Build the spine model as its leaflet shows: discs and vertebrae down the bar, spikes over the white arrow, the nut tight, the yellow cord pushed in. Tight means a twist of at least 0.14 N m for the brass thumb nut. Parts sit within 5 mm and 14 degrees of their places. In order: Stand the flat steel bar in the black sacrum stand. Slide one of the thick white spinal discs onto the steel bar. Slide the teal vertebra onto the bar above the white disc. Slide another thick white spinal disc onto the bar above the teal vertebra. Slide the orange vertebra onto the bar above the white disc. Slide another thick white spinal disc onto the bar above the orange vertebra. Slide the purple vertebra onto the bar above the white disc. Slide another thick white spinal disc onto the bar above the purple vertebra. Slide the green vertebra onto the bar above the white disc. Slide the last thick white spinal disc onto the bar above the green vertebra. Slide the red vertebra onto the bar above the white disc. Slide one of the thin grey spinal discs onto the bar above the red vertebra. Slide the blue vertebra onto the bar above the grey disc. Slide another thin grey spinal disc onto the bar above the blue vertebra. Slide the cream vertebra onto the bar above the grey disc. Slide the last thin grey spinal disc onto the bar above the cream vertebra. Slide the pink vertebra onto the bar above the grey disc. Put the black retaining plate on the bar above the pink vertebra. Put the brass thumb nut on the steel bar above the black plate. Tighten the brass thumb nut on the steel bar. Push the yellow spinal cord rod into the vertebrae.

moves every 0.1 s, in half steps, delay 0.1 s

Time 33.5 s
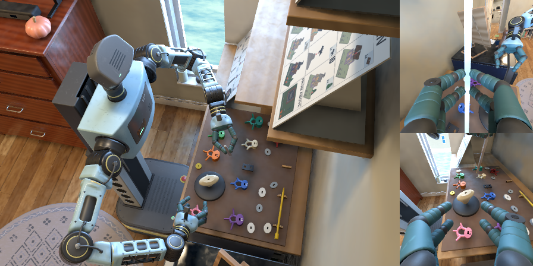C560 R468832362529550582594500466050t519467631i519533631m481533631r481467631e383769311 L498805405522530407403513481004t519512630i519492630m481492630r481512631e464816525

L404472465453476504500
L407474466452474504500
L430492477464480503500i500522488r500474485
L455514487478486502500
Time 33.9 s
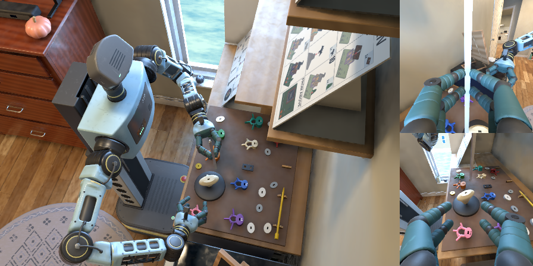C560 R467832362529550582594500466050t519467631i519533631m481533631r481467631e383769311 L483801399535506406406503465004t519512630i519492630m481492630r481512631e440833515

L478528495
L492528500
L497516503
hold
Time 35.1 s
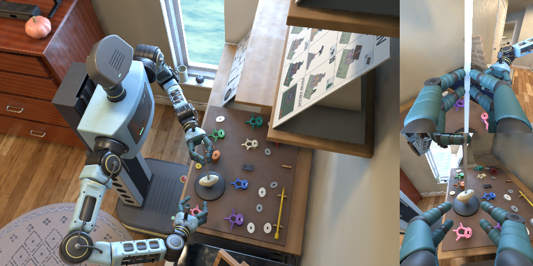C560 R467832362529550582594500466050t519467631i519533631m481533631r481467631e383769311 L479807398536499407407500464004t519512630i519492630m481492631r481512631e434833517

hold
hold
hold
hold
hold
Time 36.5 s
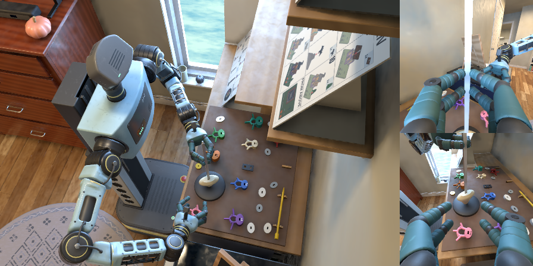C560 R467832362529550582594500466050t519467631i519533631m481533631r481467631e383769311 L479809398534499406406500466004t519512630i519492630m481492631r481512630e437832519

hold
hold
hold
hold
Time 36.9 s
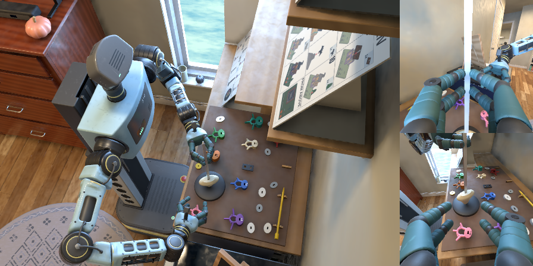C560 R467832361529550582594500466050t519467631i519533631m481533631r481467631e383769311 L479809398534500406406500466004t519512630i519492630m481492631r481512630e437832519

hold
L499498502500504500500
L499498502500508500500
L499496502498510501500
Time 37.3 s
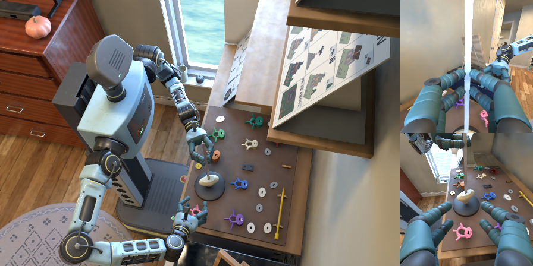C560 R467832361529550582594500466050t519467631i519533631m481533631r481467631e383769311 L479809398533500405405500467004t519512630i519492630m481492631r481512630e439831520

L501498504498512499500i500521489m500523487
L501500504499510498500
L501506504
L499508502500504500500
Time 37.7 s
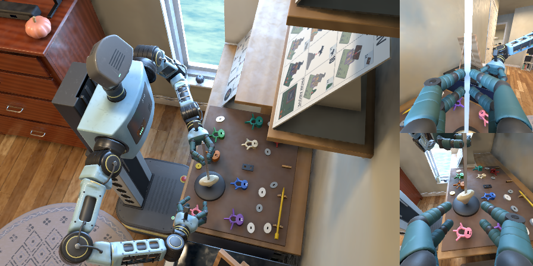C560 R467832362529550582594500466050t519467631i519533631m481533631r481467631e383769311 L480809398527499404404501473004t519512630i519492630m481492631r481512630e445828523

L499512502
L499498502500500500500
hold
hold
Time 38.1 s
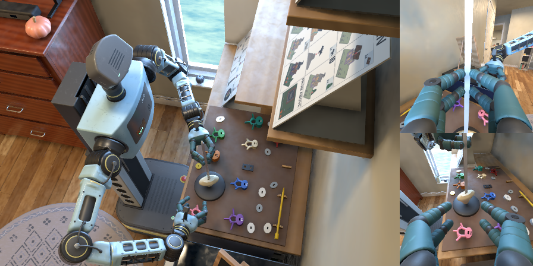C560 R467832362529550582594500466050t519467631i519533631m481533631r481467631e383769311 L479809398526499403403501474004t519512630i519492630m481492631r481512630e445828523

hold
hold
hold
hold
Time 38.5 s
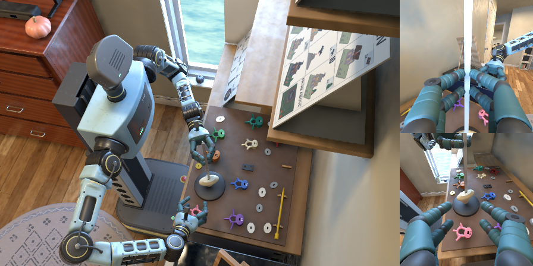C560 R467832362529550582594500466050t519467631i519533631m481533631r481467631e383769311 L479809398526499403403501474004t519512630i519491630m481492631r481512630e445828523

L499498502500496500500
L499498502500490500500
L497498503500482500500
L495498505500478500500
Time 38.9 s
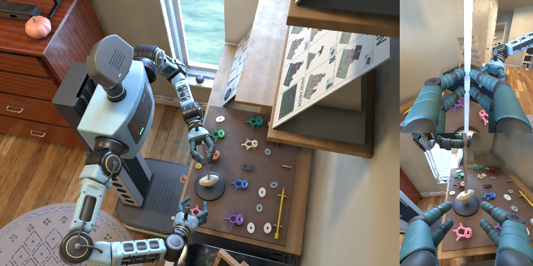C560 R468832362529550582594500466050t519467631i519533631m481533631r481467631e383769311 L480809398529499404404501471004t519512630i519491630m481492631r481512630e440830521

L497500505500482500500
L499504504500488500500
L499510502
L499514502
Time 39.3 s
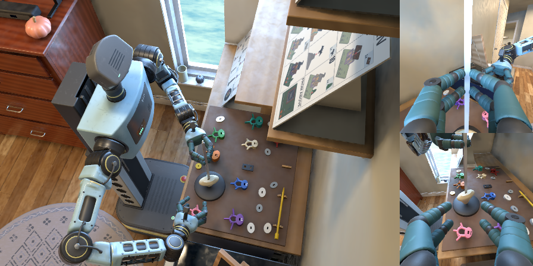C560 R467832362529550582594500466050t519467631i519533631m481533631r481467631e383769311 L479809399538499408408501462004t519512630i519491631m481492631r481512630e431833517

L501498502500500500500
L501498502
hold
hold
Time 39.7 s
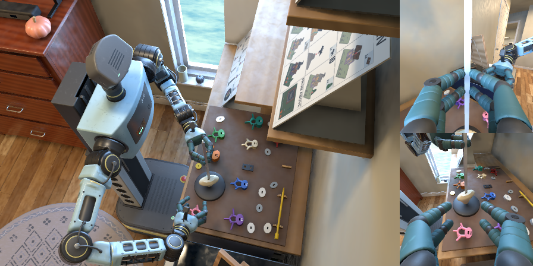C560 R467832362529550582594500466050t519467631i519533631m481533631r481467631e383769311 L480809399539499408408501461004t519512630i519491631m481492631r481512630e431833517

hold
hold
L498496501
L498494501500504500500
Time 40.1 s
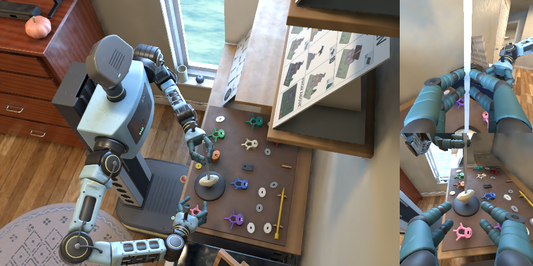C560 R467832362529550582594500466050t519467631i519533631m481533631r481467631e383769311 L480809399539499408408501461004t519512630i519491631m481492631r481512630e431833517

L498490499500508500500
L498486499499512498500
L498486499499510498500
L498490501499508498500
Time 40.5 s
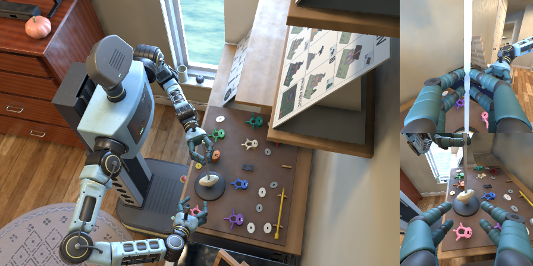C560 R467832362529550582594500466050t519467631i519533631m481533631r481467631e383769311 L479807398534499406406501466004t519512630i519491631m481492631r481512630e437832518

L498494501
hold
hold
hold
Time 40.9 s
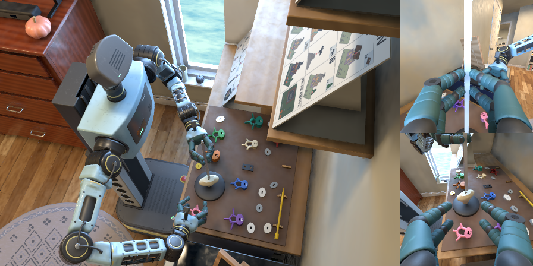C560 R467832362529550582594500466050t519467631i519533631m481533631r481467631e383769311 L479806398532499405405501468004t519512630i519491631m481492631r481512630e439831519

L499498502498502501500
L499500502498506501500
L499504502498514501500
L498508501500520500500
L501510502500520500500
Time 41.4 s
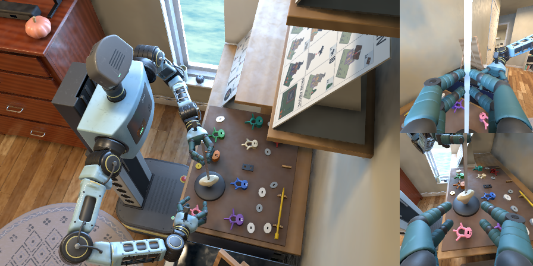C560 R467832362529550582594500466050t519467631i519533631m481533631r481467631e383769311 L479807397527498404404501473004t519512630i519491631m481492631r481512630e445828522

L501510504500516500500
L501510504
L499512502
L499512502t500486494m500523486
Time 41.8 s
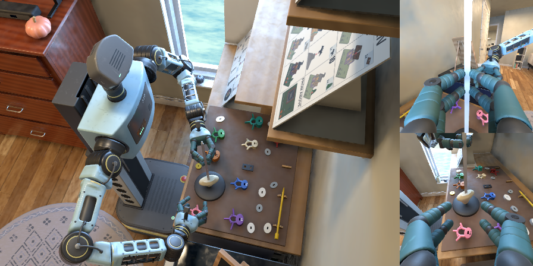C560 R467832362529550582594500466050t519467631i519533631m481533631r481467631e383769311 L479809397519498402402501481004t519512630i519491631m481492631r481512630e452824525

L499498502
hold
hold
hold
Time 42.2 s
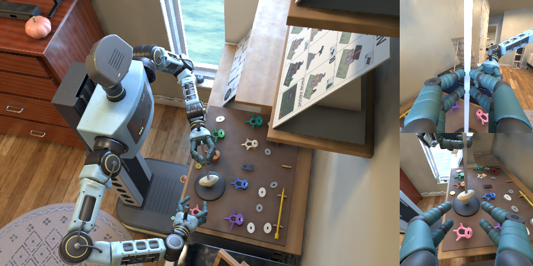C560 R467832362529550582594500466050t519467631i519533631m481533631r481467631e383769311 L479809397518499402402501482004t519512630i519491631m481491630r481512630e452824525

hold
hold
L499498502500498500500
L499496504500494500500
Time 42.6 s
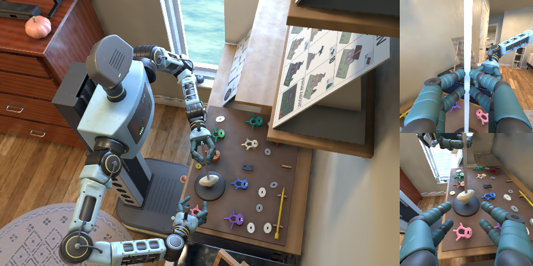C560 R467832362529550582594500466050t519467631i519533631m481533631r481467631e383769311 L479809397518499402402501482004t519512630i519491631m481491630r481511630e452824525

L497494505500488500500
L496494507500482500500
L496492507500478500500
L498492509500478500500
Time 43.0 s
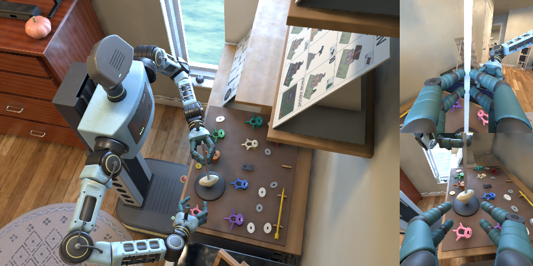C560 R467832362529550582594500466050t519467631i519533631m481533631r481467631e383769311 L479808398526499403403501474004t519512630i519491631m481491630r481511630e442829522

L500492508500478500500
L502494508500480500500
L502494506500482500500
L500496506500488500500
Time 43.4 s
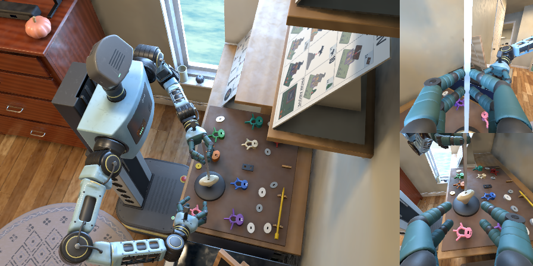C560 R467832362529550582594500466050t519467631i519533631m481533631r481467631e383769311 L480807399538499407407501462004t519512630i519491631m481491630r481511630e430834516

L499496504500492500500
hold
hold
hold
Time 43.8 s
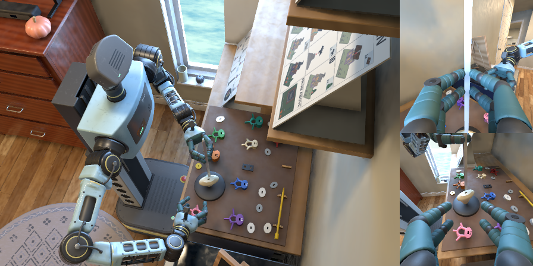C560 R467832362529550582594500466050t519467631i519533631m481533631r481467631e383769311 L480807399542500409409501458004t519512630i519491631m481491630r481511630e427834514

L498500501500504500500
L496500499498510501500
L497500495498516501500
L497502495498518501500
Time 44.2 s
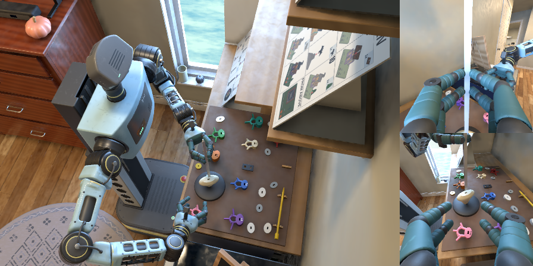C560 R467832362529550582594500466050t519467631i519533631m481533631r481467631e383769311 L479807399539499408408500461004t519512630i519491631m481491630r481511630e431833516

L499502496500516500500
L498502499500512500500
hold
L499498502500504500500
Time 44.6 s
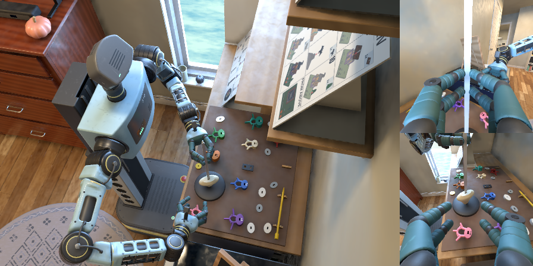C560 R467832362529550582594500466050t519467631i519533631m481533631r481467631e383769311 L479807398531499405405500469004t519512630i519491631m481491630r481511630e439831519

L499498502
hold
hold
L500500506
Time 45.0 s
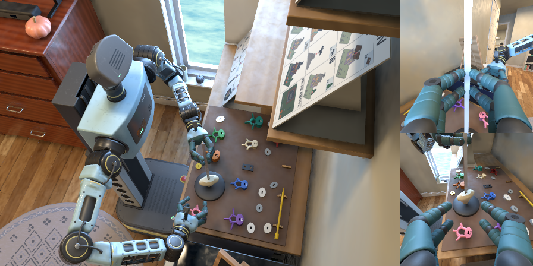C560 R467832362529550582594500466050t519467631i519533631m481533631r481467631e383769311 L479807398529499404404500471004t519512630i519491631m481491630r481511630e440831520

L501502512
L504502514
L504502514
hold
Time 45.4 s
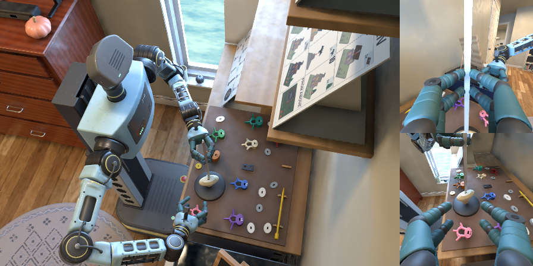C560 R467832362529550582594500466050t519467631i519533631m481533631r481467631e383769311 L480808399529499404404500471004t519512630i519491631m481491630r481511630e441830522

hold
hold
L498500501
L496500499
L495500497500502500500
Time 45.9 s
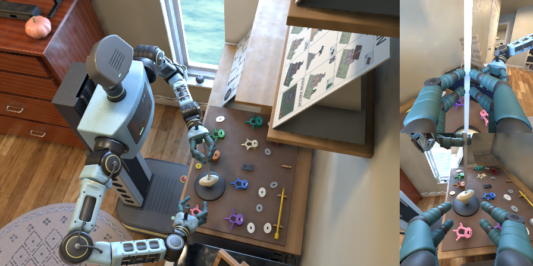C560 R467832362529550582594500466050t519467631i519533631m481533631r481467631e383769311 L480808399529499404404500471004t519512630i519491631m481491630r481511630e440830522

L495500495
L497500495500502500500
L497500495500502500500
hold
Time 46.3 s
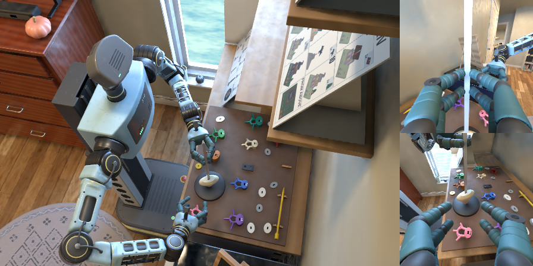C560 R467832362529550582594500466050t519467631i519533631m481533631r481467631e383769311 L479808398528499404404500472004t519512630i519491631m481491630r481511630e441830521

hold
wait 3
L499500502
L496502501
L496504501
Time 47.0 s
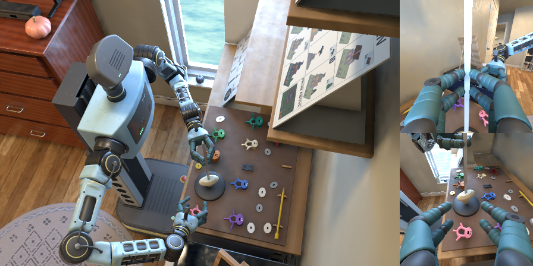C560 R467832362529550582594500466050t519467631i519533631m481533631r481467631e383769311 L479809398528500404404500472004t519512630i519491631m481491630r481511630e441830521

L498504501
L499506502
L499508502
L499510502
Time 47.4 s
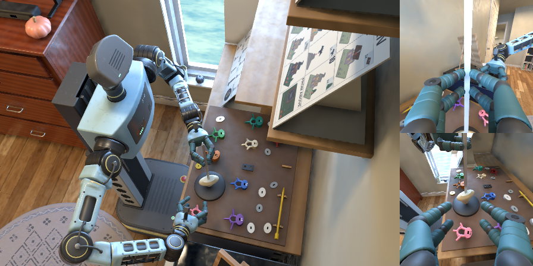C560 R467832362529550582594500466050t519467631i519533631m481533631r481467631e383769311 L479810397528500404404500472004t519512630i519491631m481491630r481511630e441830521

L499510502
L499512502
L499512502
L499512502
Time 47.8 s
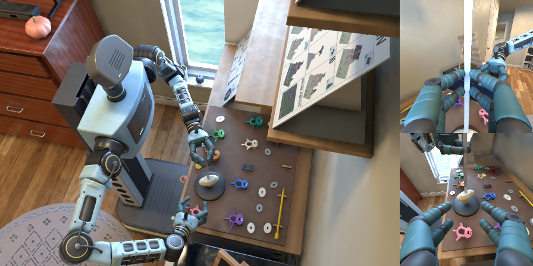C560 R467832362529550582594500466050t519467631i519533631m481533631r481467631e383769311 L479812397528499404404500472004t519512630i519491631m481491630r481511630e441830521

L499512502
L499512502
L499512502
L497512503
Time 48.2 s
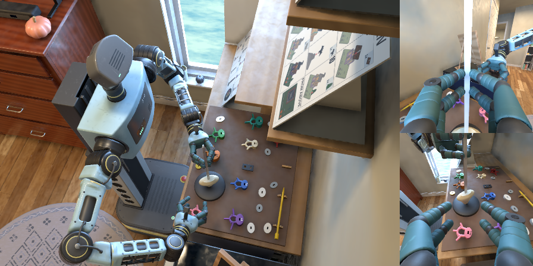C560 R467832362529550582594500466050t519467631i519533631m481533631r481467631e383769311 L479815397528499404404500472004t519512630i519491631m481491630r481511630e440830522

L497512503
L499512502
L499512502
L499510502
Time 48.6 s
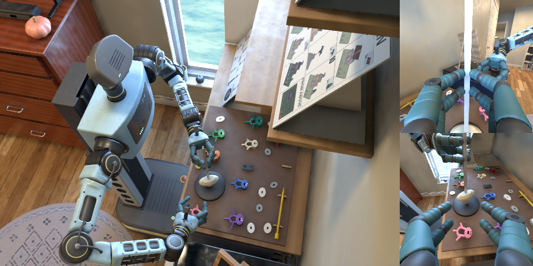C560 R467832362529550582594500466050t519467631i519533631m481533631r481467631e383769311 L479817397528499404404500472004t519512630i519491631m481491630r481511630e440830522

L499510502
L499512502
L499512502
L499510502
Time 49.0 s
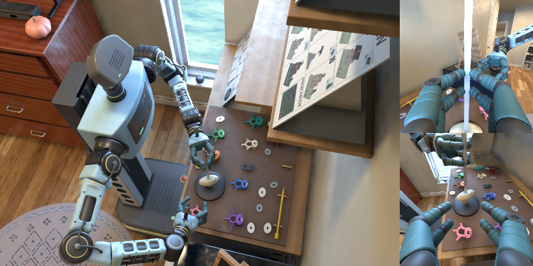C560 R467832362529550582594500466050t519467631i519533631m481533631r481467631e383769311 L479819397528499404404500472004t519512630i519491631m481491630r481511630e440829522

L499498502
hold
hold
hold
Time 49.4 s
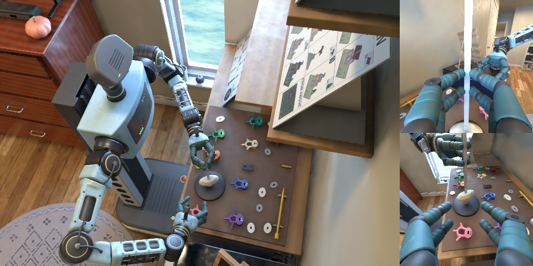C560 R467832362529550582594500466050t519467631i519533631m481533631r481467631e383769311 L479819397528499404404500472004t519512630i519491631m481491630r481511630e440830522

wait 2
Rt500498500i500502500m500502500r500498500 Lt500489496i500518491m500520489r500479488
Lt500496498i500507497m500508496r500491496
Rm500502500r500498500 Lt500501500i500499500m500499500r500501500
Lt500503500i500497500m500497500r500503500
Rr500499500 Lt500505500i500495500m500495500r500505500
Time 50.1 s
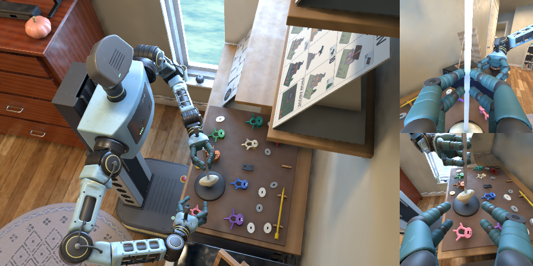C560 R467832362529550582594500466053t519465631i519535631m481534631r481466631e383769311 L479819397528499404404500472007t519513630i519490631m481490631r481513631e440830522

Lt500511500i500486500m500487500r500510500
Lt500509500i500488500
Lt500505500i500491500m500491500
Lt500501501
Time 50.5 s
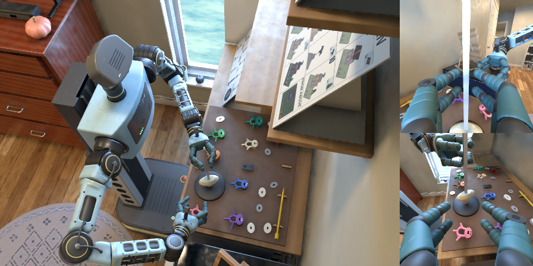C560 R467832362529550582594500466053t519465631i519535631m481535631r481465631e383769311 L479819397528499404404500472028t519523630i519479631m481479631r481522631e440830522

Li500499500m500499500
R501498502 L499500504
R518496506498508501500 L493500522
R543496507499518502500 L487500545
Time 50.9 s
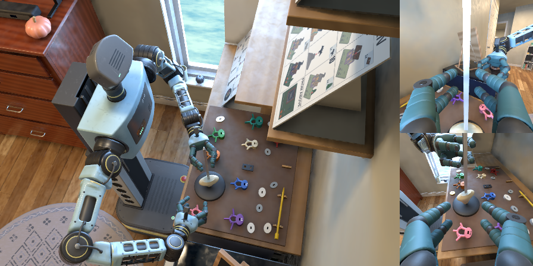C560 R468832362529550581594500466053t519465631i519535631m481535631r481465631e384770311 L479819398528499404404500472030t519523631i519477631m481477631r481523631e440829523

R578494513497534505500 L485508570506500500500
R605494516495546505500 L487518586513500503500
R624496515494556508500 L509538582529500507500
R631498511493562506500 L530560569545502513500
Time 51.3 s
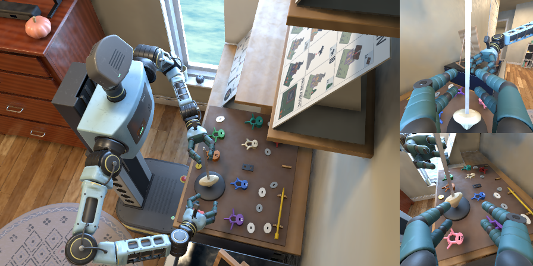C560 R482831363543553573585503448053t519465631i519535631m481535631r481465631e389777311 L477821410528505404404501472030t519523631i519477631m481477631r481523631e438820537

R627508504493568506500 L548576556558502516500
R617518496493568506500 L555582552562502517500
R600530488495568505500 L552580550560500517500
R586538480493568506500 L548574548556500516500
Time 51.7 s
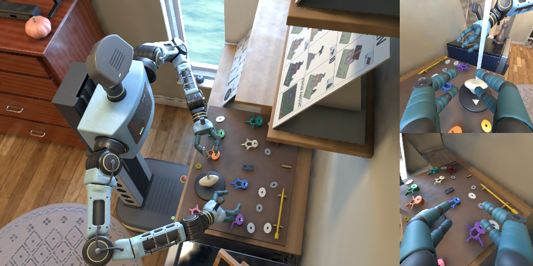C560 R505834363564559549559504419053t519465631i519535631m481535631r481465631e400786312 L486835420525539411404501473030t519523631i519477631m481477631r481523631e450811542

R571552469493568504500 L537558538545500513500
R560562460493570504500 L525542526534500510500
R546570455493566504500 L514524515520500505500
R535572454493562506500
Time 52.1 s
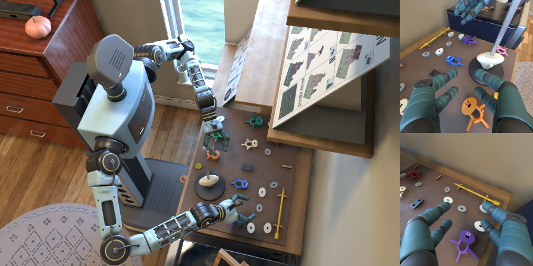C560 R518844357575563519522503403053t519465631i519535631m481535631r481465631e409797317 L492846426521562424404500473030t519523631i519477631m481477631r481523631e455809540

R523562461495550503500e528554536
R513548472495538503500
R506528484496522501500
hold
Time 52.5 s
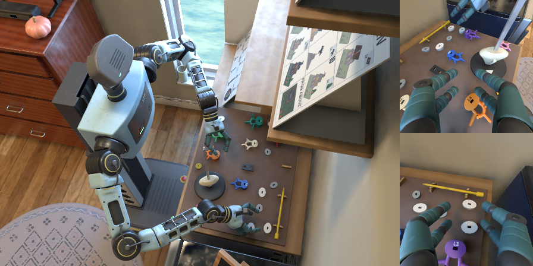C560 R523855350575566496494501400053t519465631i519535631m481535631r481465631e412804322 L492847427521564426404500473030t519523631i519477631m481477631r481523631e456809540

hold
R498500499
hold
hold
hold
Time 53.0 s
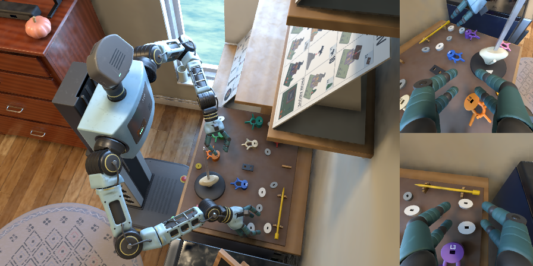C560 R523856349575566494492500400053t519465631i519535631m481535631r481465631e412805322 L492847427521564426404500473030t519523631i519477631m481477631r481523631e456809540

hold
R498498499 L500500500
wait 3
R499520502500498500500
R497540503500496500500
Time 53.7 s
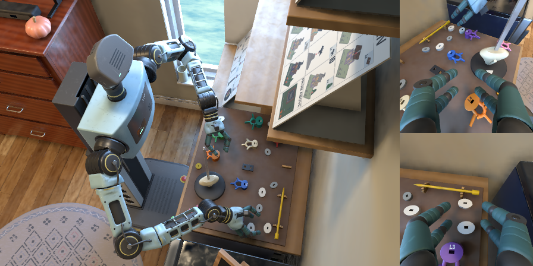C560 R523857349575566494492500400053t519465631i519535631m481535631r481465631e412805322 L493847427521564426404500473030t519523631i519477631m481477631r481523631e456809540

R497552503500494500500
R497550503
R498538501
R499526502
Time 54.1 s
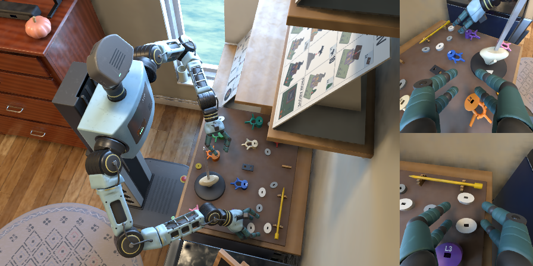C560 R523866349575566496495500400053t519465631i519535631m481535631r481465631e412808325 L493847427521564426404500473030t519523631i519477631m481477631r481523631e456809540

R498514501
hold
hold
hold
Rt500510500i500495500m500490500r500510500
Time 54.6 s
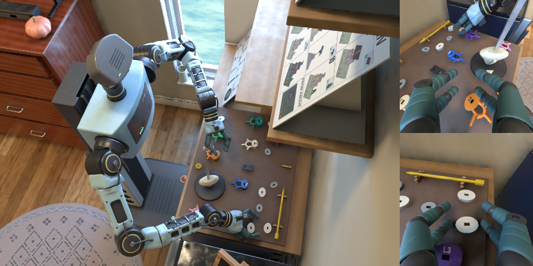C560 R523867349576565496495500400053t519465631i519535631m481535631r481465631e412809325 L493847427521564426404500473030t519523631i519477631m481477631r481523631e456809540

hold
Rt500505500i500495500r500505500
Rt500503500i500495500m500495500r500506500
Ri500495500m500495500r500506500
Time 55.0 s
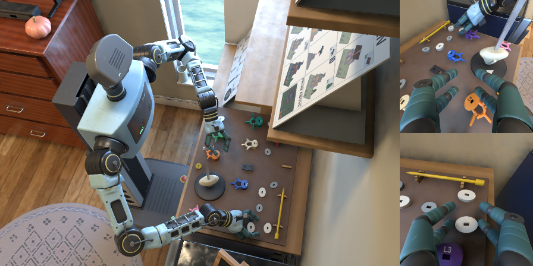C560 R523867349576565496495500400041t519473631i519530631m481529631r481469632e412809325 L492847427521564426404500473030t519523631i519477631m481477631r481523631e456809540

Ri500495500
hold
Rt500502500i500497499m500496499r500504499
Rt500505499i500492498m500491498r500510498
Rt500508498i500488496m500486496r500515496
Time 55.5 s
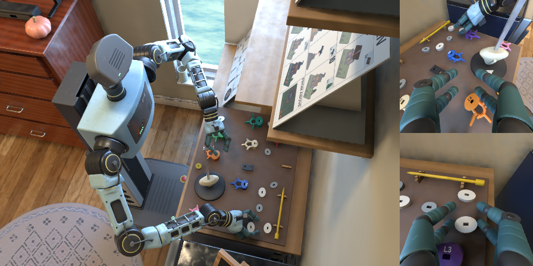C560 R523867350576565496495500400033t519476631i519525631m481528631r481469632e412809325 L493847427521564426404500473030t519523631i519477631m481477631r481523631e456809540

R498490499t500508498i500488497m500485496r500516496
R498466499t500496501i500505501m500498500r500506500
R496430501500498500500r500506500e498468476
R491398506500494500500r500507500e495452466
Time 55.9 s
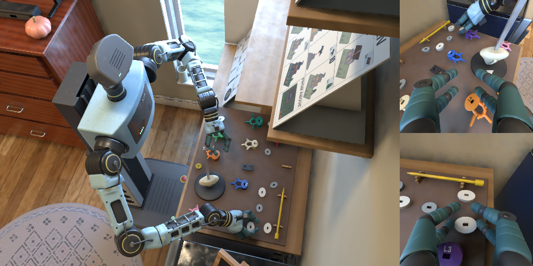C560 R523864349575566496495500400022t519480630i519518629m481527631r481471631e412807323 L493847427521564426404500473030t519523631i519477631m481477631r481523631e456809540

R480384518500478500500m500496500r500508499e487436458 L496498501
R468386529500456500500r500508499e476422455
R457390540500440500500m500494499r500508498
R449392544500432500500m500493499r500508498
